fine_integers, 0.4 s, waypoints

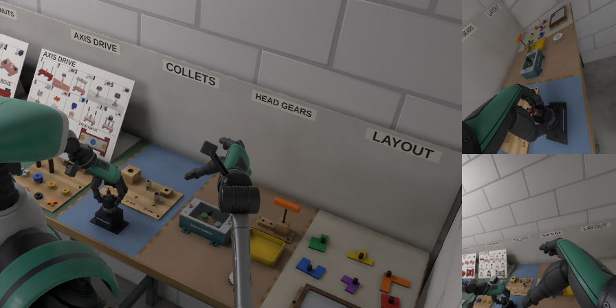R 432 -43 483, -4 85 -52, 94 21 27, 96, tips 15 -12 123, 21 106 124, 4 106 125, -13 107 122, -28 104 102. L 405 363 94, 0 1 -100, -83 56 1, 31, tips 15 -24 124, 24 -71 125, 6 -70 125, -10 -42 56, -22 -41 51. Base. Camera -178 -760 1148, 57 60 -57, 77 -63 10
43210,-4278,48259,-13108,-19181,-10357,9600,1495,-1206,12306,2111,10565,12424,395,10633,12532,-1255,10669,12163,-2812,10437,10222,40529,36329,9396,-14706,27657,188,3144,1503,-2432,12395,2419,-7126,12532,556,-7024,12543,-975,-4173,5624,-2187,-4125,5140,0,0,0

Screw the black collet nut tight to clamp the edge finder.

43157,-4296,48232,-13121,-19174,-10354,9600,1492,-1200,12307,2112,10562,12425,393,10631,12533,-1256,10666,12164,-2812,10435,10223,40393,36255,9387,-5059,30966,137,1753,1540,-3516,12135,2327,-6510,12407,579,-6368,12328,-977,-4327,5557,-2175,-4192,5066,-79,4,2
